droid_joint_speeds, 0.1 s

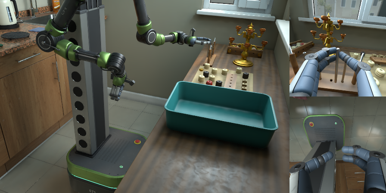R joints -4 -46 130 40 -91 91, 141 -146 743, -13 -1 -99, 6 -100 1, 19, tips 0 -19 130, 12 18 131, -12 17 130. L joints 66 11 76 90 -102 -4, 492 570 906, 100 6 1, 6 -100 0, 3, tips 0 10 145, 12 -10 146, -12 -9 146. Torso joints 583. Base. Camera 680 -1215 1376, -30 83 -46, 94 35 3

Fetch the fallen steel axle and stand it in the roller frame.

[0.00, 0.00, 0.00, 0.00, 0.00, 0.00, 0.85, 0.000, 0.000, 0.000, 0.000, 0.000, 0.000, 0.000, 0.000, 0.000, -0.02, 0.22, -0.34, -0.02, -0.09, -0.13, 1.00, 0.000, 0.000, 0.000, 0.000, 0.000, 0.000, 0.000, 0.000, 0.000, 0.000, 0.000, 0.000, 0.00]
